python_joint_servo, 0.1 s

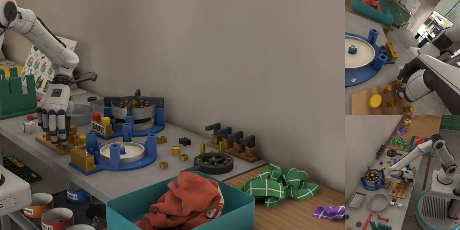R joints -26 25 104 -44 110 134, 437 127 851, -4 -3 -100, -77 -64 5, 24, tips 21 44 176, 34 89 178, 9 89 178, -14 57 94, -30 55 84. Torso joints 437. Base. Camera -455 -1437 1513, 64 70 -31, 74 -68 -1
arm.servo_j([-0.461, 0.435, 1.808, -0.772, 1.925, 2.336])
arm.gripper.move(0.024)
arm.move_thumb(0.021, 0.044, 0.176)
arm.move_index(0.034, 0.089, 0.178)
arm.move_middle(0.009, 0.089, 0.178)
arm.move_ring(-0.014, 0.057, 0.094)
arm.move_little(-0.030, 0.055, 0.084)
torso.move(0.437)
base.move(0.000, 0.000, 0.000)

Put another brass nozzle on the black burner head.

arm.servo_j([-0.462, 0.434, 1.811, -0.768, 1.917, 2.339])
arm.move_thumb(0.021, 0.043, 0.176)
arm.move_index(0.034, 0.090, 0.178)
arm.move_middle(0.009, 0.090, 0.178)
arm.move_little(-0.029, 0.055, 0.083)
